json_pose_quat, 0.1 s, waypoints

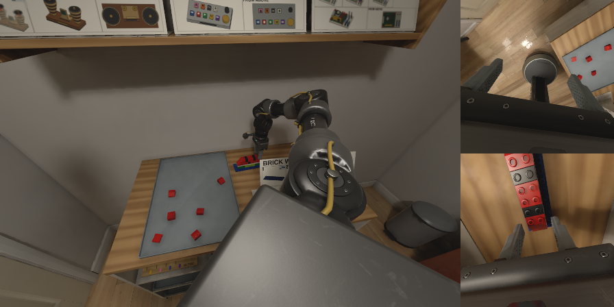R 363 -719 85, 0 0 -100, 76 -65 0, 46. L 586 185 483, 0 0 -100, 0 -100 0, 110. Base. Head -54 41. Camera 100 -69 690, 44 -61 -66, -81 -58 0
{"right": {"position": [0.363, -0.719, 0.085], "rotation": [0.000, -0.908, -0.420, -0.002], "gripper": 0.046}, "left": {"position": [0.586, 0.185, 0.483], "rotation": [0.000, -1.000, 0.000, 0.001], "gripper": 0.110}, "base": [0.000, 0.000, 0.000], "head": [-0.950, 0.721]}

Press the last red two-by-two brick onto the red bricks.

{"right": {"position": [0.373, -0.681, 0.108], "rotation": [-0.001, -0.911, -0.413, -0.002]}, "left": {"position": [0.586, 0.186, 0.483]}, "head": [-0.948, 0.721]}
